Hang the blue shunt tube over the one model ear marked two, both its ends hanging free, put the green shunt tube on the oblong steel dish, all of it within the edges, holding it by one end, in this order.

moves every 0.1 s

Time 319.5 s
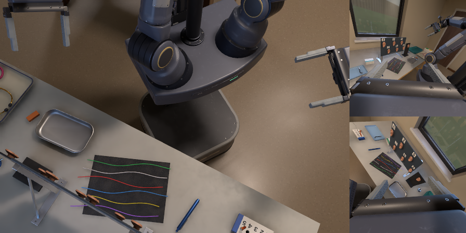C566 R423666372500569427420456458110e498632435 L582676355403518482479484596110e621639437

L499500501500500500497
L496503499500500499500
R499500501 L492508496500500498490
L485516493500500496500
L478524489500500494481
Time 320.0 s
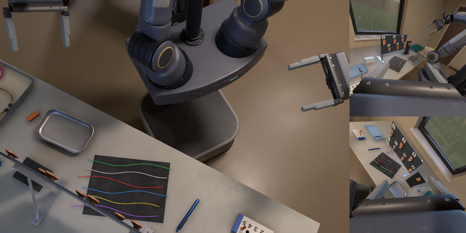C566 R423666372500569427420456458110e498632435 L578680353404521482478484596100e621639435

L472530486500500492500
L468536484501500491491
L466538483501500490500
L466538483500500490491
L466538483500500490500
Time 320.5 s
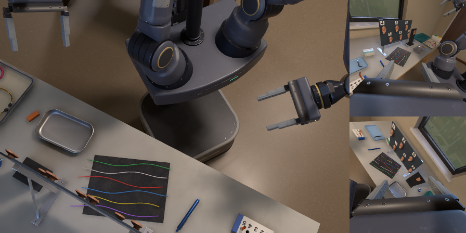C566 R423666372500569428420456458110e498632435 L560701343409538483477487596073e620642424

L467538483501500490491
L467538483501500490500
L466539482500500489491
L466538482500499489500
L467537483500499490491
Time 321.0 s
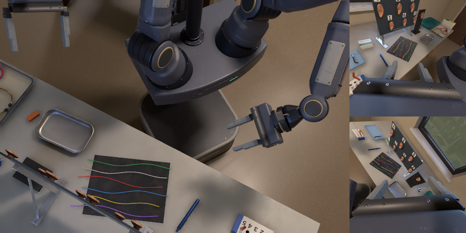C566 R423666372500569428420456459110e498632435 L543720334417553484475490596055e613647406

L467538483500500490500
L467538483500500490491
L467538482500499490500
L468537483500499490492
L468537483500500490500
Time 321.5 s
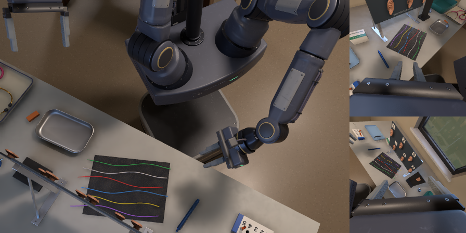C566 R423666372500569428420456458110e498632435 L525741324428568485474494596029e597654388

L468537483500500490493
L468536483500500490500
L470534483500499491497
L471532484500499492500
L474529485500500493500
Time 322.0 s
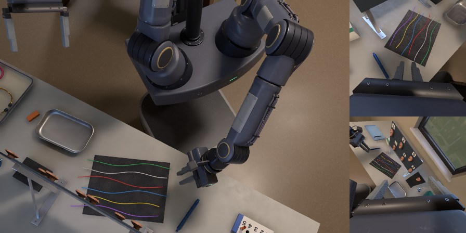C566 R423666371500569428420457458110e498632435 L507762314442580486474498596019e573665377

L476527486500500494500
L478525487500500495500
L479523487500500496500
L481522487499500496500
L484518489499500497500
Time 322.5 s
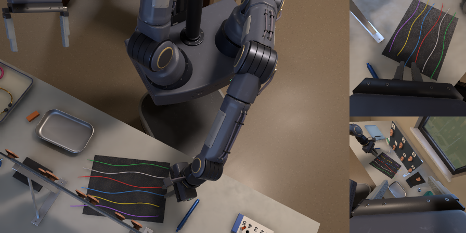C566 R423666371500569428420457458110e498632435 L496774307448585487474499597019e555680372

L488512493500500498500
L494506496
L498502499499499499500
hold
L500498501500500500500
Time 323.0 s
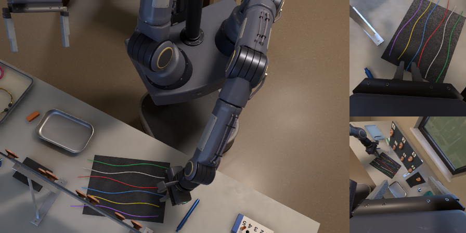C566 R423666372500569428420457458110e498632435 L493778304451586486473500596019e551685371

hold
R501499501
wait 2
L501499501
hold
L501498501
hold
L501499501
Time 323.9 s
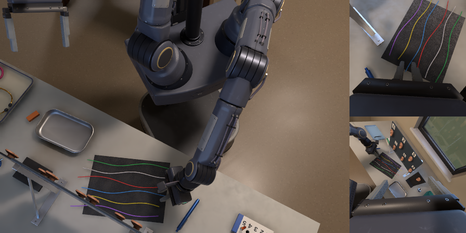C566 R423666371500569428420457458110e498632435 L493778304451586487474500596019e551685371

hold
hold
L500502502
L499504502
L499505502
L500505502
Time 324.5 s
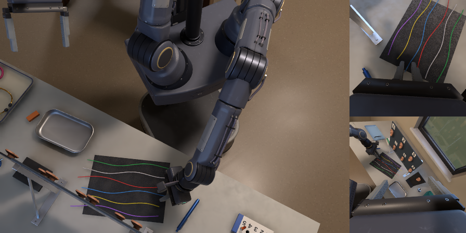C566 R423666371500569428420457458110e498632435 L492780305451586487474500596019e551686371

L501505501
L501505501
L500505501
L500499501
hold
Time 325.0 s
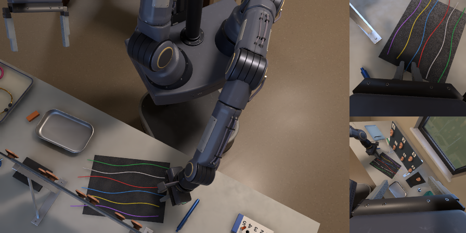C566 R423666371500569428420457458110e498632435 L492781305451586487474500596019e551687371

hold
hold
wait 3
L501500501499500500497
hold
L501500501500500500496
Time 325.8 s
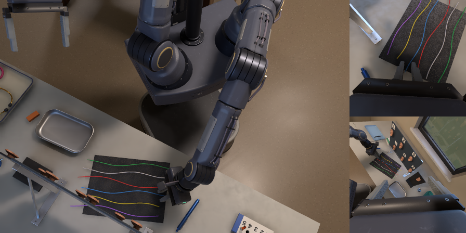C566 R423666372500569428420457458110e498632435 L492781305450586486473501596019e551687371

hold
hold
L500500501500500500497
hold
L500500501500500500497
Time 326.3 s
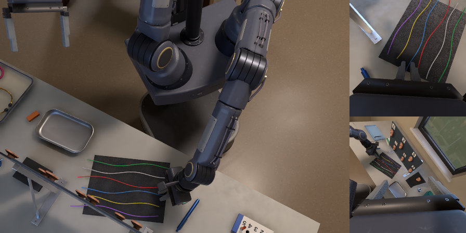C566 R423666371500569428420457458110e498632435 L492781305450586486473500596009e551687371

hold
L500500501500500500497
hold
L500500501500500500497
hold
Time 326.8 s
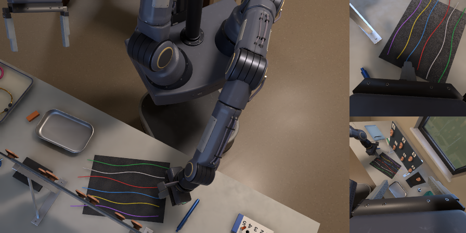C566 R423666372500569428420457458110e498632435 L492781305450586486473500596000e551687371

hold
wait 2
L499492501499499502500
L497482501497497504500
L493468500496495507500
L489458501495494509500
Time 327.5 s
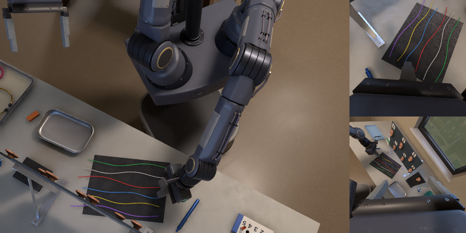C566 R423666371500569428420457458110e498632435 L491774305446582481469502595000e553681372

L483451500494492511500
L476448501493491513500
L471449501493491513500
L468450501492491513500
L466450501492491513500
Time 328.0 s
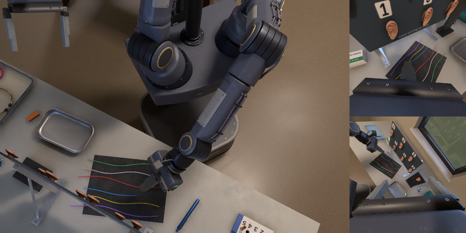C566 R423666371500569428420457458110e498632435 L477747304434565462454505588000e558667377

L467451502493491513500
L466450502493490513500
L468451501492490513500
L468451501492491513500
L468452500493491513500
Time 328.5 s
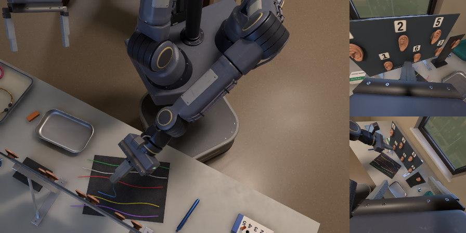C566 R423666372500569428420457458110e498632435 L461724305430544444439504579000e558663380

L470458498494492511500
L472463493494493510500
L478477487496496506500
L484490482498498503500
L489496484
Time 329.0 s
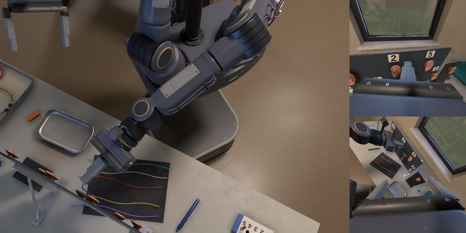C566 R423666372500569428420457458110e498632435 L446706299432527432430500571000e547666382

L493499487
L497498493
hold
hold
hold
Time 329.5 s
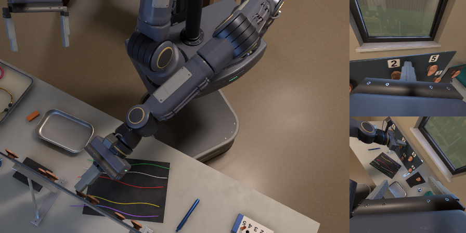C566 R423666372500569428420457458110e498632435 L443706295432527432430500571000e542668383

hold
hold
hold
hold
hold
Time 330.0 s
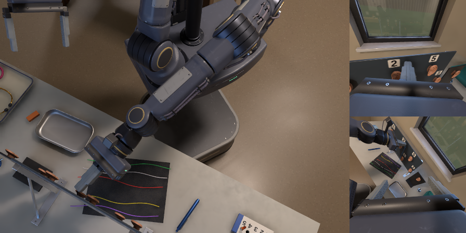C566 R423666372500569428420457458110e498632435 L443706295432527432430500571000e542668383

hold
hold
hold
hold
hold
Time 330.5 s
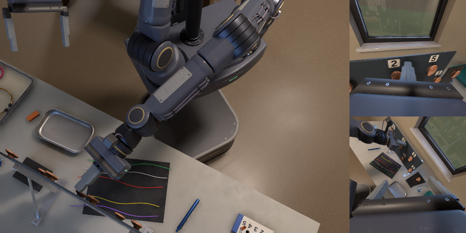C566 R423666372500569428420457458110e498632435 L444706295432527432430500571000e542668383

hold
hold
hold
hold
hold
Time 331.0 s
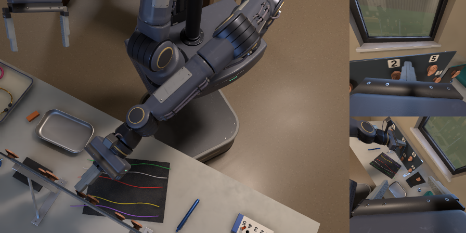C566 R423666372500569428420457458110e498632435 L444706295432527432430500571000e542668383

hold
hold
hold
hold
hold
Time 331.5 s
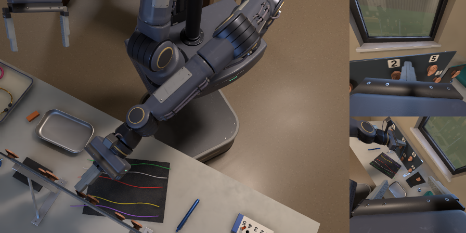C566 R423666372500569428420457458110e498632435 L444706295432527432430500571000e542668383

hold
hold
L506499497
L511499492
L517499489
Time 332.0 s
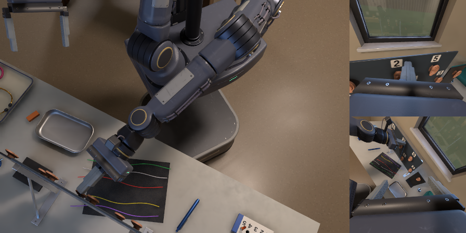C566 R423666372500569428420457458110e498632435 L445706294432527432430501571000e543668382

L519500490
L521500490
L520501491
L518506492
L516513494
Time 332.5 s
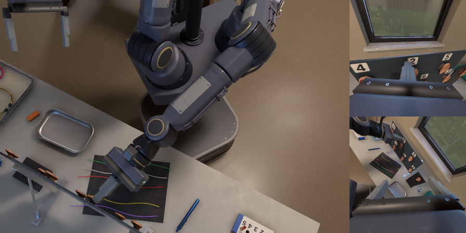C566 R423666372500569428420457458110e498632435 L456707288432527432429500571000e553670377

L510521498501501500500
L505526501502500499500
L500532504504500496500
L499535505506500494500
L497538506508500492500
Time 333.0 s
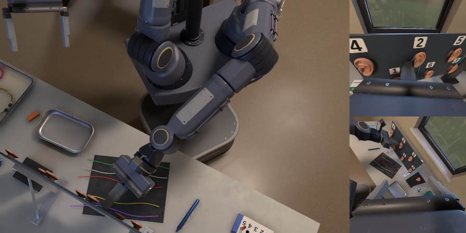C566 R423666371500569428420457458110e498632435 L458722288433534434430500571000e553675375

L497539507509500490500e449493524
L497534506509500490500e449500526
L498532506509499490500e455509522
L499525505508499492500
L500516503505500495500
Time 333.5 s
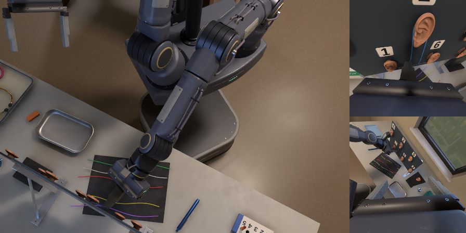C566 R423666372500569428420457458110e498632435 L456741290440555442430500571000e530677385

L501508502502500497500
hold
hold
hold
hold
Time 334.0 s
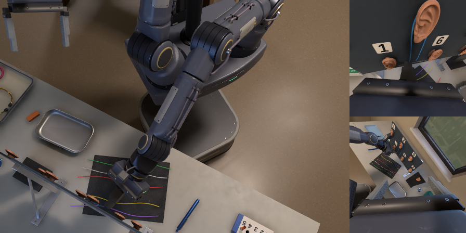C566 R423666372500569428420457458110e498632435 L456743291442558443430500571000e528678386

hold
hold
hold
L501499501500500500518
hold
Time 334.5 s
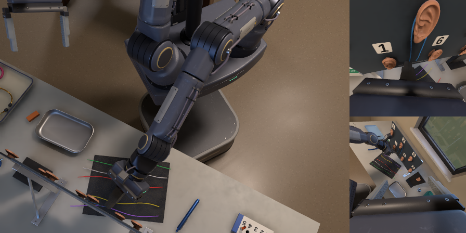C566 R423666372500569428420457458110e498632435 L456743291442558443430500571000e528678386

hold
hold
hold
hold
hold
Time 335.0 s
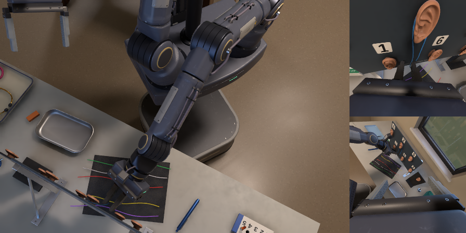C566 R423666372500569428420457458110e498632435 L456743291442558443430500571018e528678386

hold
hold
hold
hold
hold
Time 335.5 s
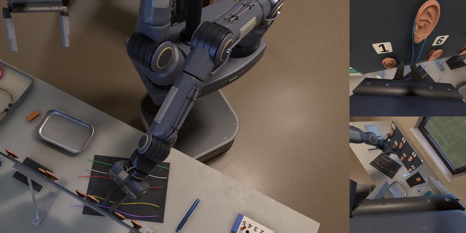C566 R423666372500569428420457458110e498632435 L456743291442558443430500571018e528678386

hold
L503499505
L505498509
L507497512
L508498514
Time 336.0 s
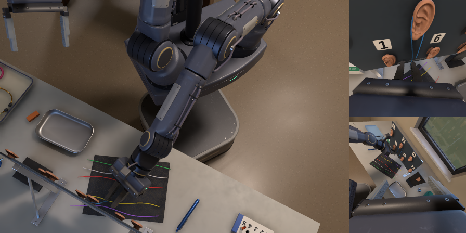C566 R423666372500569428420457458110e498632435 L458743294442558443430500571018e530674386

L507498512
L505499509
hold
hold
L500499501
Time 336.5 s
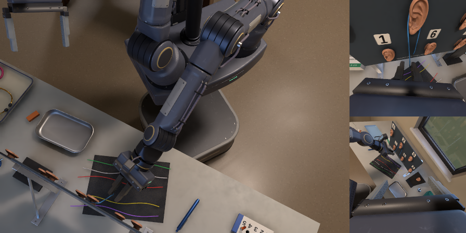C566 R423666372500569428420457458110e498632435 L459742297442558443430500571018e533670386

hold
hold
L500499497
L498499494500500500482
hold
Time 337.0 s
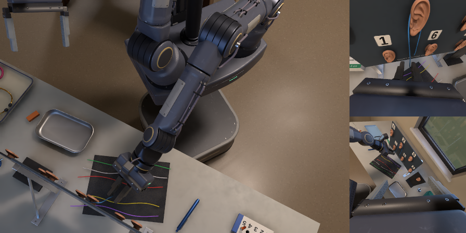C566 R423666372500569428420457458110e498632435 L459742296442558443430500571018e532671386

hold
hold
hold
hold
L500500500500500500518
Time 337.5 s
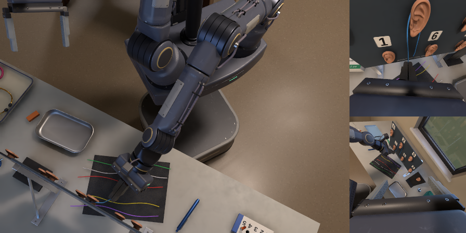C566 R423666372500569428420457458110e498632435 L459742296442558443430500571000e532672386

hold
L501499501
hold
L501499501
hold
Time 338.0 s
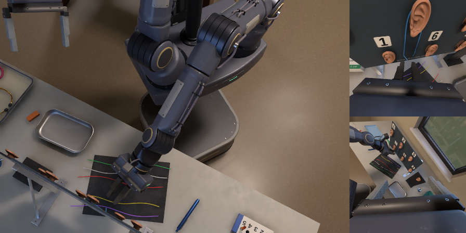C566 R423666372500569428420457458110e498632435 L459742295442558443430500571018e531672387

hold
hold
hold
hold
hold
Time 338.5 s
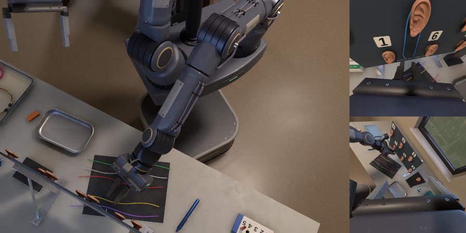C566 R423666372500569428420457458110e498632435 L458742295442558443430500571018e531672387

hold
hold
hold
hold
hold
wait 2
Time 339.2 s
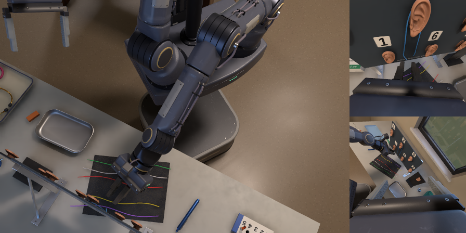C566 R423666372500569428420457458110e498632435 L458742295442558443430500571018e531672387

L504498507
L509497513
L519494516501500499500
L528493516502501498500
L539492508504501496500
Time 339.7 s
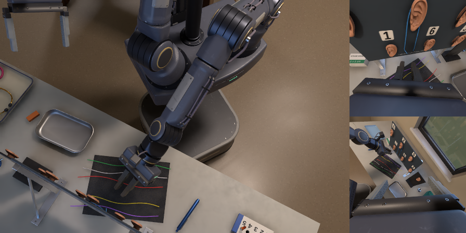C566 R423666372500569428420457458110e498632435 L466741301443560444430500571018e540663387

L548492499505501495500
L550491494506501494500
L551491492506501493500
L551491492506502493500
L552491492506502494500
